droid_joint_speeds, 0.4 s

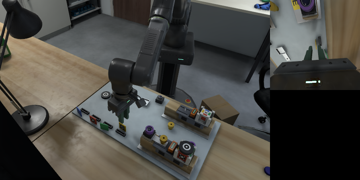R joints 7 63 56 0 62 -70, 702 -143 836, 0 0 -100, 89 -45 0, 18. Torso joints 453. Base. Camera 1187 1 1425, -74 -15 -66, -22 98 2

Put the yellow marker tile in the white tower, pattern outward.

[0.03, 0.02, -0.02, 0.02, -0.01, -0.09, 0.83, 0.000, 0.000, 0.000, 0.000]
